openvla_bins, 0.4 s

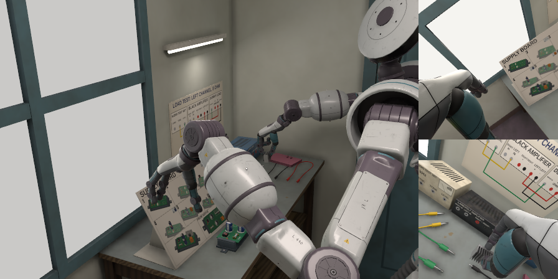R 289 64 2158, 3 94 33, -91 -12 41, 4, tips 21 41 152, 25 75 154, 9 56 79. L -93 178 1244, 3 95 32, 85 14 -51, 119, tips 21 14 152, 30 -130 154, 6 -130 154. Base. Camera 905, -3 -95 -32

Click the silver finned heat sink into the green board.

107 146 78 122 44 100 0 129 128 128 128 128 128 128 128 128 128 128 128 128 128 128 255 128 128 128 128 128 128 128 128 128 128 128 128
